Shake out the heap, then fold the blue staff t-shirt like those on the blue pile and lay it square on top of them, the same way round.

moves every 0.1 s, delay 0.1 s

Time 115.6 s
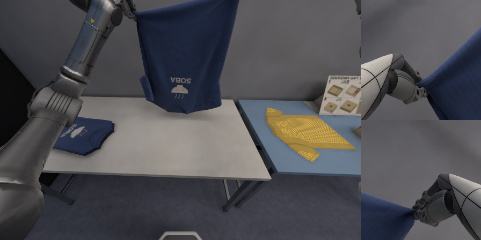C543 R557486424498567575499425567000t517539635i526552635m507556638r489551631e605517311 L448511431519567572483574436000t518455634i526445636m506447636r489449631e403561327 E500542

Rt506542479 Lt505462479 B526500500
Rt506542479 Lt505462479 B534500500
Rt506542479 Lt505462479 B540500500
Rt506542479 Lt505462479 B543500500
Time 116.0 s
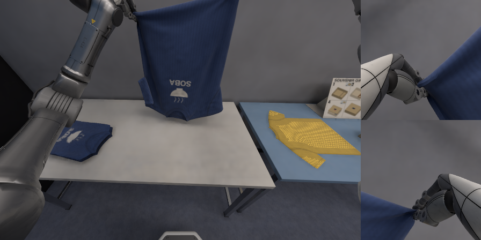C543 R557487425498567574499426567000t517539635i526552635m507556638r489551631e605517310 L448511431519567572483574435000t518455634i526445636m506447636r489449631e404561325 E500542

Rt506542479 Lt505462479 B544500499
Rt506542479 Lt505462479 B544500499
Rt506542479 Lt505462479 B542500500
Rt506542479 Lt505462479 B538500500
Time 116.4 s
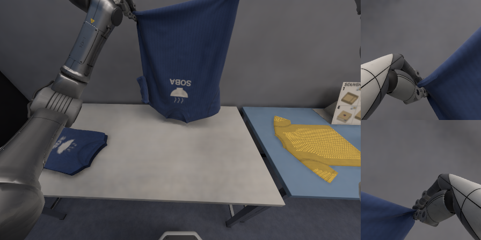C544 R557486424498567575499425567000t517539635i526552635m507556638r489551631e605517308 L448511431519567572483574435000t518455634i526445636m506447636r489449631e403561324 E500542

Rt506542479 Lt505462479 B531500500
Rt506542479 Lt505462479 B523500500
Rt506542479 Lt505462479 B514500500
Rt506542479 Lt505462479
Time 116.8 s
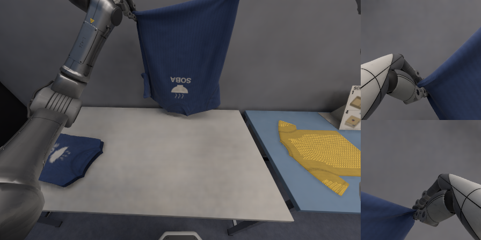C544 R557487424498567574499426567000t517539635i526552635m507556638r489551631e605516308 L448511430519567572483574435000t518455634i526445636m506447636r489449631e403561324 E500542

Rt506542479 Lt505462479
Rt506542479 Lt505462479
Rt506542479 Lt505462479
Rt506542479 Lt505462479
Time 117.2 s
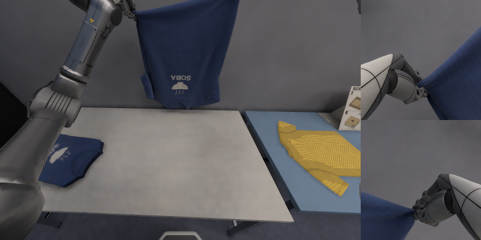C543 R557486424498566575499425566000t517539635i526552635m507556638r489551631e605517311 L448510430519567572483575436000t518455634i526445636m506447636r489449631e403561327 E500542

Rt506542479 Lt505462479
Rt506542479 Lt505462479
Rt506542479 Lt505462479
Rt506542479 Lt505462479
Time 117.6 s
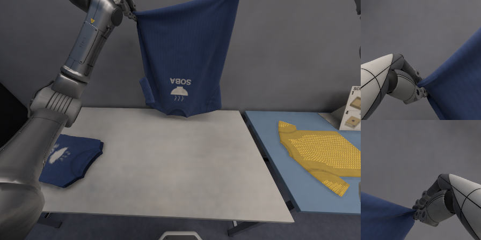C544 R557487425498567574499426567000t517539635i526552635m507556638r489551631e605517310 L448511431519567572483574435000t518455634i526445636m506447636r489449631e403561326 E500542

Rt506542479 Lt505462479
Rt506542479 Lt505462479
Rt506542479 Lt505462479
Rt506542479 Lt505462479
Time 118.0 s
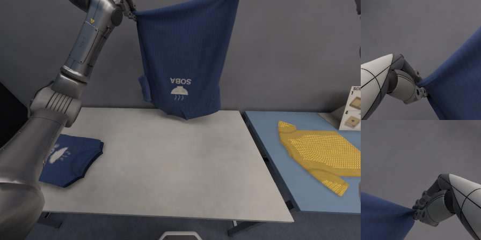C543 R557486424498567575499425567000t517539635i526552635m507556638r489551631e605517311 L448511431519567572483574435000t518455634i526445636m506447636r489449631e403561327 E500542

Rt506542479 Lt505462479
R500499499t506542479 L500499499t505462479
R500500507502502500500t506542479 L501501507502500499500t505462479
R501501517504503500500t506542479 L502504517504500499500t505462479
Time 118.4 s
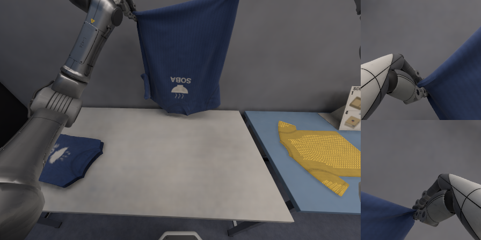C543 R557486425498567575499425567000t517539635i526552635m507556638r489551631e605517311 L448511431519567572483574435000t518455634i526445636m506447636r489449631e403561327 E500542

R501502523505504500500t506542479 L503507523505500499500t505462479
R501502524505504500500t506542479 L502507524505500499500t505462479
R501501523505504499500t506542479 L503506522505500499500t505462479
R501500521506504499500t506542479 L503505521505500499500t505462479
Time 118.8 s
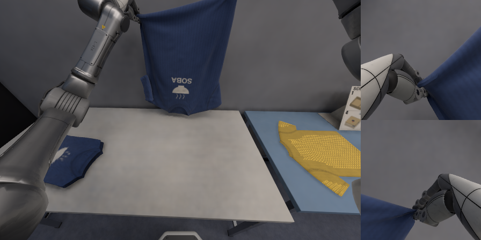C544 R558488434502563578502422562000t517539635i526552635m507556638r489551631e600517314 L449514440520563575484578440000t518456634i526445636m506447636r489449631e408562328 E500542

R501500521506504500500t506542479 L503505521505500498500t505462479
R501501521505504500500t506542479 L503505521506500498500t505462479
R502502523505504500500t506542479 L502506522506499499500t505462479
R502503521505504500500t506542479 L502507520505499499500t505462479
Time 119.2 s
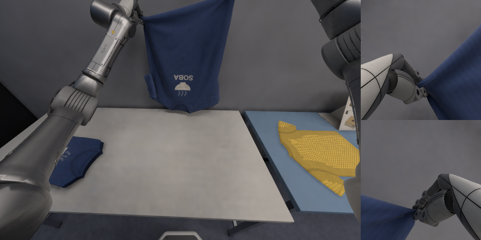C544 R559488446507556582505417556000t517539635i526552635m507556638r489551631e592518318 L451516451522556580485583446000t518456634i526445636m506447636r489449631e414562330 E500542

R500509508t506542479 L501511508502500499500t505462479
R499515494500500500500t506542479 L500516495500500500500t505462479
R501518487t506542478 L499518488499500501500t505462479
R500519486498499500500t506542478 L500519486498500501500t505462479
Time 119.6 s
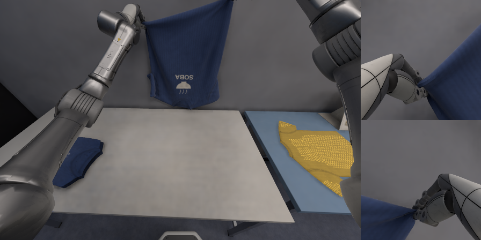C544 R559493448509555583506416554000t517539635i526552635m507556638r489551631e590520320 L452522454522554581486584447000t518456634i526445636m506447636r489449631e417564330 E500542

R500522483497499500500t506542479 L499521483497500500500t505462479
R499522479496498500500t506542479 L499523479496500500500t505462479
R499523476496498500500t506542479e520516495 L499523476496500501500t505462479
R499522474496498500500t506542479 L499522475497500501500t505462479
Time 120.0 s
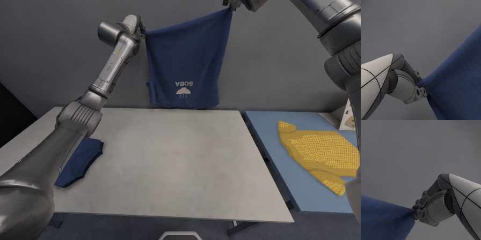C544 R559502443508557582505418557000t517539635i526552635m507556638r489551631e599524317 L451531448521558579486582444000t518456634i526445636m506447636r489449631e413574328 E500542

R499522474496498500500t506542479 L499522475497501501500t505462479
R499523475495498500500t506542479 L499523475496501501500t505462479
R499523475495498500500t506542479 L499523475496500501500t505462479
R499523475495498500500t506542479 L498523476496500501500t505462479
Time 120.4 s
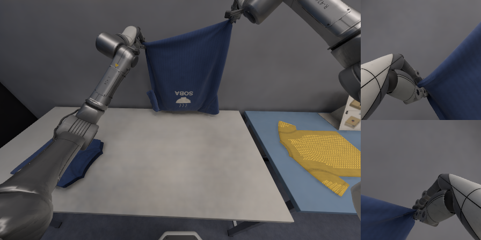C544 R559513432506562579503421562000t517539635i526552635m507556638r489551631e609530313 L451542437520562576484579440000t518456634i526445636m506447636r489449631e407585323 E500542

R499523475496498500500t506542479 L499523476496501501500t505462479
R499523475496498500500t506542479 L499522475495501501500t505462479
R499522475495498500500t506542479 L499523475495500501500t505462479
R499523475495498500500t506542479 L499522476496500501500t505462479e488515487
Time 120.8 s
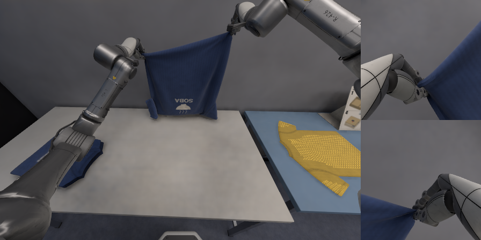C543 R558523421504565576502424565000t517539635i526552635m507556638r489551631e617533308 L450552427519566572483575436000t518456634i526445636m506447636r489449631e403594317 E500542

R498523475495498500500t506542479 L499523476496501501500t505462479
R499523476495498500500t506542479 L498523476496501501500t505462479
R499522476496498500500t506542479 L498523476496500501500t505462479
R499523475496498500500t506542479 L499523476496500501500t505462479
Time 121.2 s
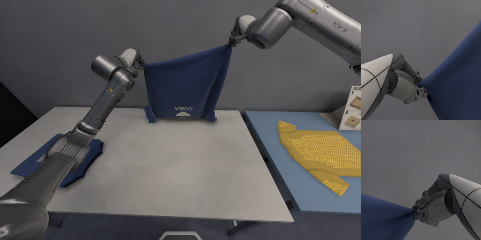C543 R558533412501570571500429570000t517539635i526552635m507556638r489551631e623536303 L450562417518570569482571432000t518456634i526445636m506447636r489449631e397601311 E500542

R499523475496498500500t506542479 L499523476496500501500t505462479
R499523476495498500500t506542479 L499523476496500501500t505462479
R499522476495498500500t506542479 L499523476496500501500t505462479
R498522476496498500500t506542479 L499522476496501501500t505462479
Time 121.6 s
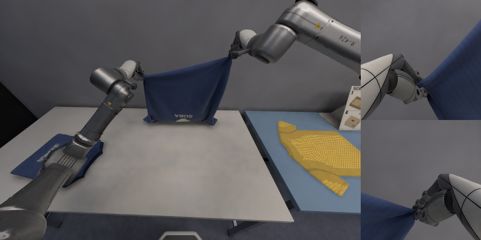C543 R557542403500573568498432573000t517539635i526552635m507556638r489551631e628538298 L449571409517573566481568429000t518456634i526444636m506447636r489449631e394608304 E500542

R499523475496498500500t506542479 L498523476496501501500t505462479
R499523475496498500500t506542478 L498523476496500501500t505462479
R499522476496498500500t506542478 L499523476496500501500t505462479
R498522476495498500500t506542479 L499522476496500501500t505462479
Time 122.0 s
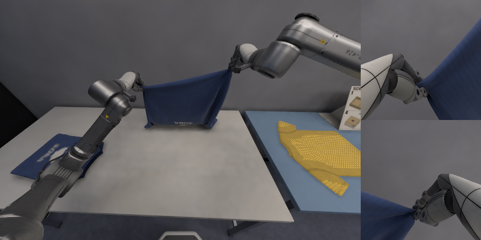C543 R557554392497577564496436577000t517539635i526552635m507556638r489551631e632540293 L448583398516577561480563425000t518455634i526444636m506447636r489449631e391614297 E500542

R499523476495499500500t506542479 L499522476496500501500t505462479
R498521477496499500500t506542479 L499521477496500501500t505462479
R499513485t506542479 L499513485t505462479
R500504494499499500500t506542479 L499505494t505462479
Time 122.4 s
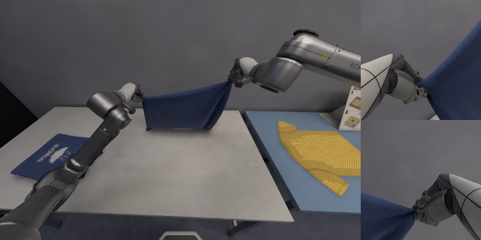C543 R556563382496580559495440580000t517539635i526552635m507556638r489551631e636542289 L448592388515581557479559422000t518455634i526444636m506447636r489449631e389620289 E500542

Rt506542478 Lt505462479
Rt506542478 Lt505462479
R499499499t506542479 Lt505462479
Rt506542479 Lt505462479
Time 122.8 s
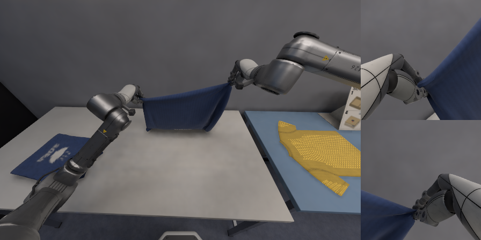C543 R556564382496581559494441580000t517539635i526552635m507556638r489551631e636542288 L448593388515581557479559422000t518455634i526444636m506447636r489449631e388621288 E500542

Rt506542479 Lt505462479
R499499499t506542478 L500499500t505462479
R500499501t506542478 L500499502t505462479 B498500500
R500499503t506542479 L500499503t505462479 B496500500
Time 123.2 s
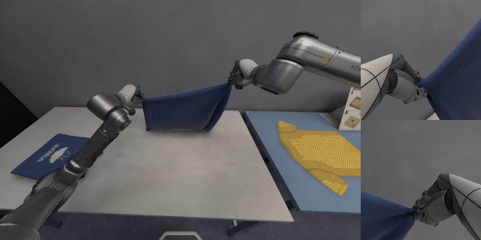C543 R556564382496581559494441580000t517539635i526552635m507556638r489551631e636542288 L448593388515581557479559422000t518455634i526444636m506447636r489449631e388621288 E500542

R500498503t506542479 L499498503t505462479 B495500500
R499498504500500500500t506542479 L499498504t505462479 B494500500
R499499507t506542478 L499499507t505462479 B492500500
R499499508t506542478 L500499508t505462479 B490500500
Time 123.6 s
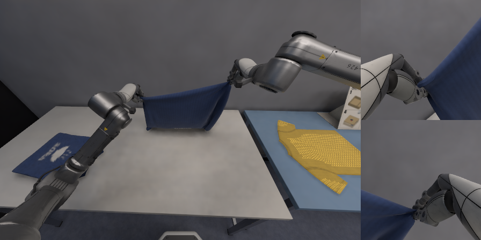C543 R556564385496581559494441581000t517539635i526552635m507556638r489551631e636542289 L448593391515581557479559422000t518455634i526444636m506447636r489449631e389620290 E500542

R500498509t506542479 L500499509t505462479 B489500500
R500498509t506542479 L500498510t505462479 B488500500
R500499511t506542479 L499499511t505462479 B487500500
R500499513t506542478 L499499512t505462479 B486500500
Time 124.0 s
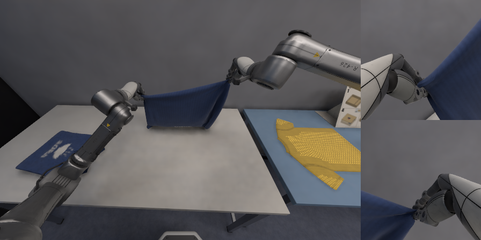C543 R556564389496581559494441581000t517539635i526552635m507556638r489551631e634543292 L448592395515581557479559422000t518455634i526444636m506447636r489449631e390619292 E500542

R499498513t506542478 L499499513t505462479 B486500500
R499498513t506542479 L500499514t505462479 B485500500
R500499515t506542479 L500499515t505462479 B484500500
R500499515t506542479 L499499515t505462479 B483500500
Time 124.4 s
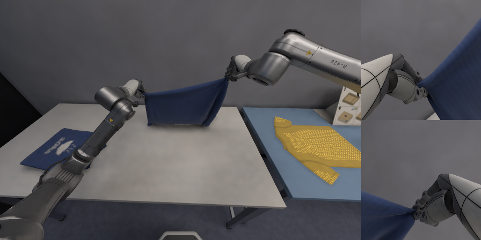C543 R556564395496581559494441581000t517539635i526552635m507556638r489551631e632544294 L448593401515581557479559422000t518455634i526444636m506447636r489449631e392617295 E500542

R499499514t506542478 L499498515t505462479 B483500500
R499499515t506542478 L499498515t505462479 B483500500
R500499516t506542479 L499499516t505462479 B483500500
R500499516t506542479 L500499516t505462479 B483500500
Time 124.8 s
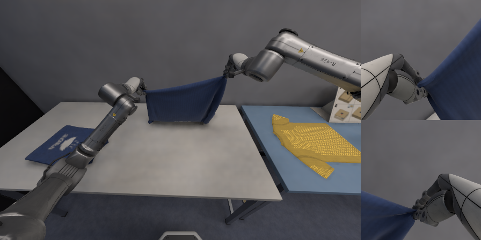C543 R556564403496581559494441581000t517539635i526552635m507556638r489551631e629545299 L448593409515581557479559422000t518455634i526444636m506447636r489449631e394615299 E500542

R500498515t506542479 L500499515t505462479 B483500499
R500498514t506542478 L499498514t505462479 B483500499
R500498514t506542478 L499498514t505462479 B484500500
R500498514t506542479 L499499514t505462479 B484500500
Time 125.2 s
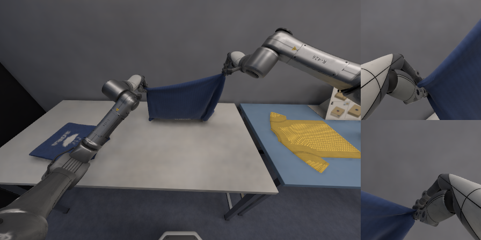C543 R556564410496581558494441581000t517539635i526552635m507556638r489551631e626546302 L448593416515581557479559422000t518455634i526444636m506447636r489449631e396612303 E500542

R499499513t506542479 L499499513t505462479 B485500500
R499499512t506542479 L500499512t505462479 B486500500
R500498511t506542478 L500499511t505462479 B487500500
R500499510t506542478 L500499510t505462479 B488500500
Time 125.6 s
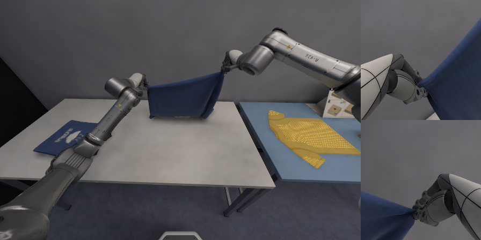C543 R556564416496581559494441581000t517539635i526552635m507556638r489551631e624546305 L448593422515581557479559422000t518455634i526444636m506447636r489449631e398610306 E500542

R500499508t506542479 L499498509t505462479 B490500500
R499498507t506542479 L499499508t505462479 B491500500
R499499507t506542479 L500499506t505462479 B492500500
R499499505t506542478 L500499504t505462479 B493500500
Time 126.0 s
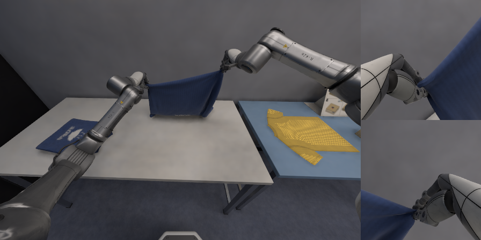C543 R556564420496581559494441581000t517539635i526552635m507556638r489551631e621547307 L448593426515581557479559422000t518455634i526444636m506447636r489449631e400608308 E500542

R500498503t506542478 L499498503t505462479 B495500500
R500498501t506542479 L499499502t505462479 B497500500
R500499501t506542479 L499499501t505462479 B498500500
Rt506542479 Lt505462479
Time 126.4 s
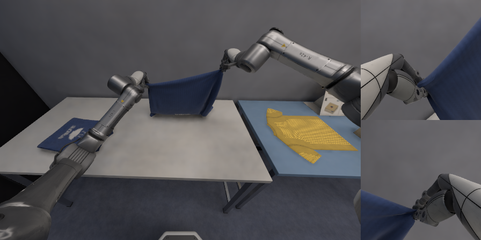C543 R556564422496581559494441581000t517539635i526552635m507556638r489551631e620547308 L448592428515581557479559422000t518455634i526444636m506447636r489449631e401607309 E500542

Rt506542479 Lt505462479
Rt506542478 Lt505462479
Rt506542478 Lt505462479
Rt506542479 Lt505462479
Rt506542479 Lt505462479
Rt506542479 Lt505462479
Rt506542478 Lt505462479
Rt506542478 Lt505462479
Rt506542479 Lt505462479
R499500497t506542479 L500500498t505462479
R499508490499500500500t506542479 L499507490501500500500t505462479
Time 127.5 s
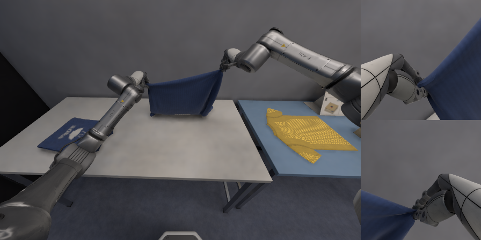C543 R556564422496581559494441581000t517539635i526552635m507556638r489551631e620547307 L448593428515581557479559422000t518455634i526444636m506447636r489449631e401607309 E500542

R499517481t506542478 L498516481502500500500t505462479
R499522475498499500500t506542478 L498521476502500499500t505462479
R498522473t506542479 L499521476502500499500t505462479
R499522474498499500500t506542479 L499522477502500499500t505462479
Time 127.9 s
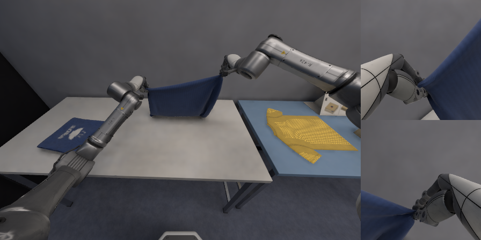C543 R556570415495582558494442581000t517539635i526552635m507556638r489551631e624549304 L448598422515580559479560423000t518455634i526444636m506447636r489449631e400614303 E500542

R499523475497499499500t506542479 L499522477502500499500t505462479
R499523476497499499500t506542478 L498522477502500500500t505462479
R498523476t506542478 L498522477502500500500t505462479
R498523475498499500500t506542479 L498522476502501499500t505462479
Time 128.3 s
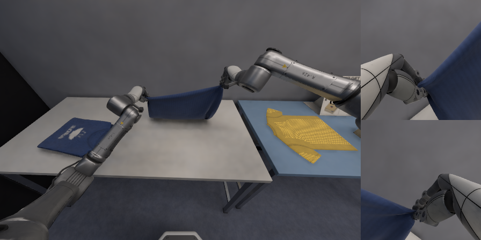C543 R556580405495583555492444583000t517539635i526552635m507556638r489551631e628553300 L447608413516578561480563425000t518455634i526444636m506447636r489449631e399624292 E500542

R499523475497499500500t506542479 L498522476502501499500t505462479
R499523475t506542479 L498522477502500499500t505462479
R498523475497500499500t506542478 L499522477t505462479
R499523475497499499500t506542478 L498523477502500500500t505462479
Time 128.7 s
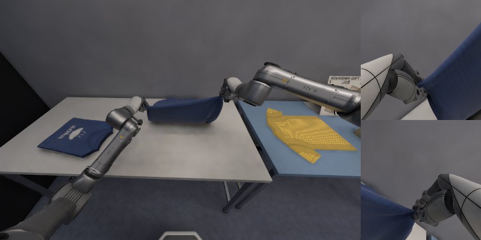C543 R555591395494585553492447584000t517539635i526552635m507556638r489551631e632557295 L447617403517575563481566427000t518455634i526444636m506447636r489449631e399632281 E500542

R498523475t506542479 L498522477t505462479
R498523475498499500500t506542479 L498522477502500499500t505462479
R498523475t506542479 L498522477502500499500t505462479
R499523475498499500500t506542478 L498522477502500499500t505462479
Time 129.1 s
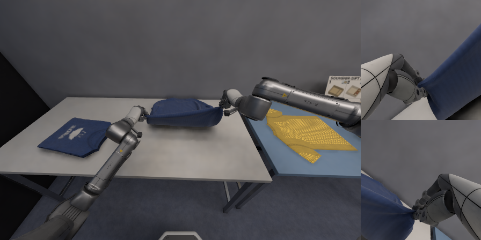C543 R555601385494586550490449586000t517539635i526552635m507556638r489551631e635560291 L446627394517574565481568429000t518455634i526444636m506447636r489449631e401639268 E500542

R499523475497499499500t506542478 L498522477502500499500t505462479
R499523475t506542479 L498522477502500500500t505462479
R498522476498500500500t506542479 L499522477502500500500t505462479
R498521477497500500500t506542479 L499517481503500499500t505462479
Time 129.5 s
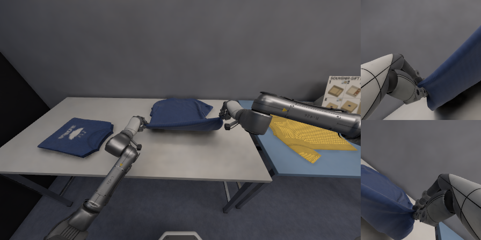C543 R554611375494588548489452587000t517539635i526552635m507556638r489551631e637565287 L445636385518572568482570431000t518455634i526444636m506447636r489449631e404645255 E500542

R499519479t506542478 L499511486503500499500t505462479
R499518480498500499500t506542478 L499508490503500499500t505462479
R498518480t506542479 L499508490504500499500t505462479
R498518479498500500500t506542479e502520490 L499508490504501499500t505462479
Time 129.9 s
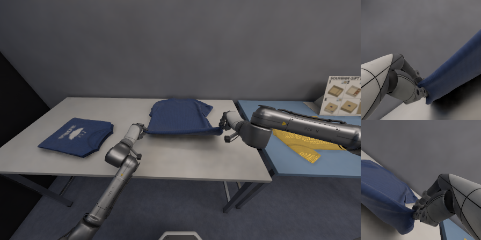C543 R554620366494589545489454588000t517539635i526552635m507556638r489551631e638569284 L445642379518569570482573434000t518455634i526444636m506447636r489449631e407648246 E500542

R497517479498499500500t506542479e502540480 L498508489503500499500t505462479
R498517479t506542478e499559469 L499507489503500499500t505462479
R499518480499500500500t506542478e492570462 L500508489504500499500t505462479
R499518480498500500500t506542478e486574456 L499508490504500499500t505462479
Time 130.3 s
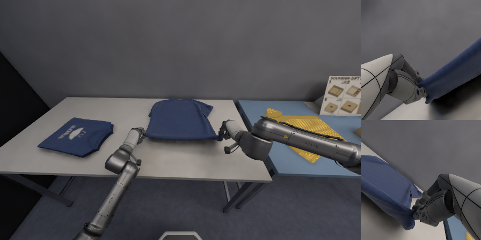C543 R553627358494590543488457589000t517539635i526552635m507556638r489551631e639584276 L445645375519565574483576437000t518456634i526444636m506447636r489449631e411650239 E500542

R499519480t506542479e478573453 L498508490504500499500t505462479
R499519480499501499500t506542479e471569451 L498508490503500499500t505462479
R499518480499501499500t506542479e466563451 L499508489503500499500t505462479
R499516481t506542479e467550456 L499505490503500499500t505462479
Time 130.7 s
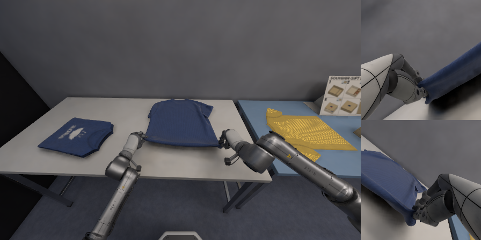C543 R552636350494591540488459591000t517539635i526552635m507556638r489551631e630614257 L444649371520561577484580442000t518456634i526445636m506447636r489449631e415651234 E500542

R499515482499500500500t506542479e471537462 L499503489503500499500t505462479
R499514482498500499500t506542479e474529466 L499501490t505462479
R498513482t506542479e474524468 L499501489502500499500t505462479
R498513482499500499500t506541479e475521469 L499501489t505462479
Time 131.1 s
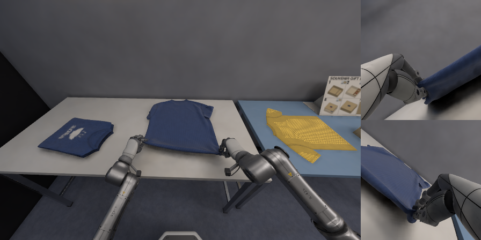C543 R552643342495592538488462592000t517540635i526552635m507556638r489551631e618631240 L444651367521557579485582445000t518456634i526445636m506447636r489449631e418651229 E500542

R498513482498500500500t506541479e476518470 L499500489502500500500t505462479
R499513482t506541479e477515471 L499501489502500500500t505462479
R499513482498501500500t506541479e479512472 L499501489502500499500t505462479
R499514482t506541479e480509473 L499501489502500499500t505462479
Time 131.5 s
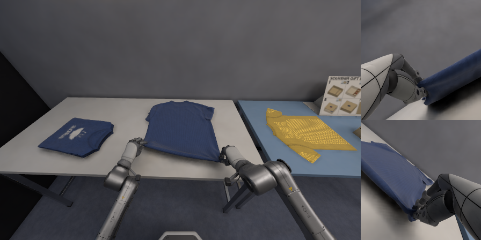C543 R552648335495593536488464592000t517540635i526552635m507556638r489551631e608638227 L444651363521555581486583447000t518456634i526445636m506447636r489449631e419651224 E500542

R498513483498500499500t506541479e481507474 L499501489502500499500t505462479
R499508489t506541479e487504484 L500500493t505462479
Rt506541479e496502494 Lt505462479
R500500499t506541479 Lt505462479
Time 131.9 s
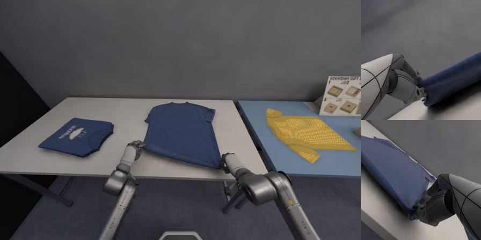C543 R552654329496594534488466593000t517540635i526552635m507556638r489551631e601641218 L444652359522553582487585449000t518456634i526445636m506447636r489449631e421651220 E500542

Rt506541479 Lt505462479
Rt506541479 Lt505462479
Rt506541479 Lt505462479
Rt506541479 Lt505462479
R500500500t506541479 Lt505462479
Rt506541479 Lt505462479
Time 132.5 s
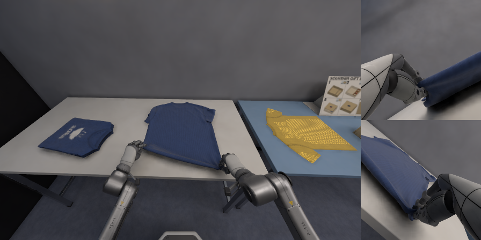C543 R552654329496594534488466593000t517540635i526552635m507556638r489551631e600641217 L444652359522553582487585449000t518456634i526445636m506447636r489449631e421651220 E500542

Rt506541479 Lt505462479
Rt506541479 Lt505462479
Rt506541479 Lt505462479
R500500499t505537482i494481491m499486492r500502501 L499499498t504466482i493522489m499510493r500497500
R500501499499500500500t501517492i499502500m500503497r500513502e506497503 L499500498500500501500t500487493i497504497m501495498r500491501
R501502498498500500500t498489499i500522502m500519499r500524501e511495506 L499501497499500501500t497515499i501480501m502476500r500473501
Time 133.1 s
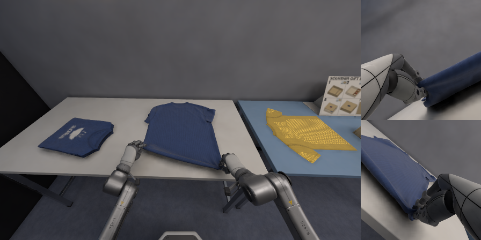C543 R552654329496594534488466593000t517540635i526553635m507556638r489552631e600641217 L444652359522553582487585449000t518456634i526444636m505447636r489449631e421651220 E500542

R501502498498500500500t496476500i502530500m499527499r500531499e512495508 L499501497t495529500i499473499m502472501r500471502
R500502498498500500500t495471500i500529498m499525499r500523499e509496507 L499501497498501500500t495533501i499473499m501473500r500476499
R500501499498500500500t497482500i499517498r500512499e505498506 L499501497t497519500m500486499
R501501499498499500500t499495499i499506499m500505499e504498506 L498500497499500500500t499506500i499495500m500494500
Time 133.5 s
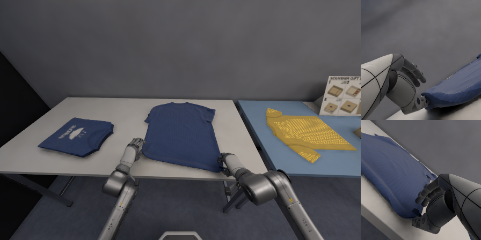C543 R552655328496595531488468594034t515526635i526575637m507577636r489579632e605639220 L444652358521554581486584448033t515473634i526424636m506424636r489422633e419651219 E500542

R501502499497499500500t500501500i499500500e507496507 L498501497499500501500t500499500m500499500
R501502499m500499500e510494508 L499501497499500501500i500501500r500499500
R501502499498500499500e511494509 L499501497499500500500
R503499499497500499500e512493510 L496499497497500500500
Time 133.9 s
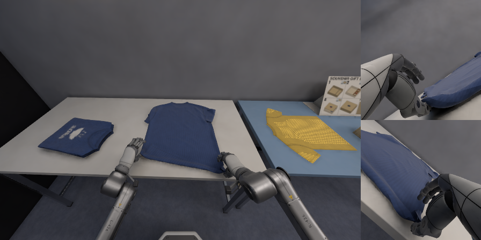C543 R552656328496596528488472595053t513516634i525585635m506586635r489586632e608638222 L443653357521556580485583446053t513484634i525415636m506414635r489415631e418650219 E500542

R509492500496500500500e517489515 L490494497495500501500
R514488501495500500500e526482520 L485490498493500502500
R515487501494500499500e529479522 L484489498492500502500
R515486502494500499500e526478522 L484488498493500502500
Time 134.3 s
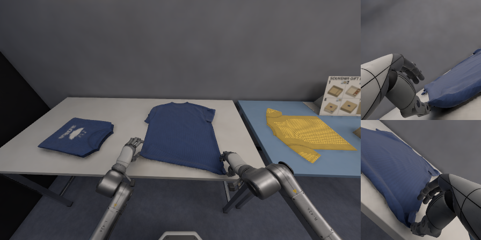C543 R555655328496597523488476596053t513516634i525585635m506585635r489586632e615633228 L440652356521561577484580441053t513483634i525415635m506415635r489414631e411649219 E500542

R516486502494500499500e527475521 L484489498493500502500
R515486504495500499500e524475522 L487488500491500503500
R511484508496501499500 L495486502488501504500
R507483511497501500500 L501485503486502504500
